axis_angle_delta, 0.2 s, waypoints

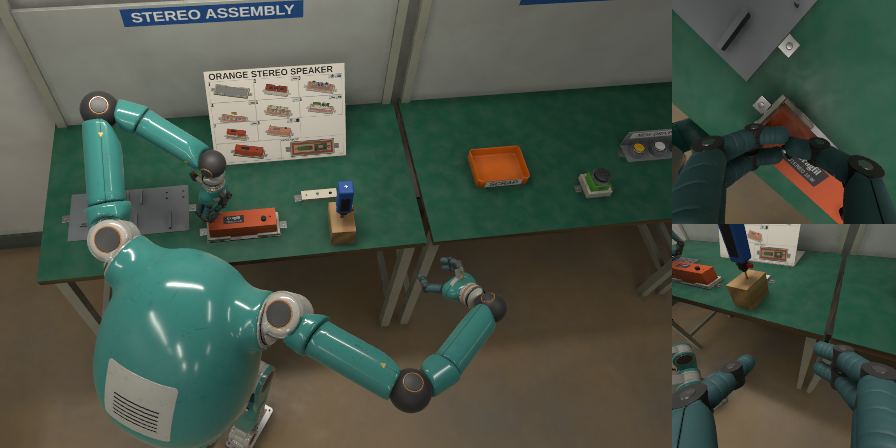R 428 -506 129, 47 66 -58, 82 -57 0, 62, tips 0 -40 145, 12 39 147, -12 39 147. L 361 135 78, -5 7 -100, 96 -28 -7, 0, tips 0 9 129, 12 -4 128, -12 -8 131. Base. Camera -384 -491 1591, 49 17 -86, 40 -91 5

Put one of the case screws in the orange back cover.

right position: 0.0 0.0 0.0; gripper: 6.2; thumb: 0.0 0.0 0.0; index: 0.0 0.0 0.0; middle: 0.0 0.0 0.0
left position: 1.5 -1.3 1.3; rotation: 0.56 -0.51 -0.66 7.6; thumb: 0.0 -0.4 -0.3; index: 0.0 -0.1 0.0; middle: 0.0 0.4 -0.2
base: 0.0 0.0 0.0
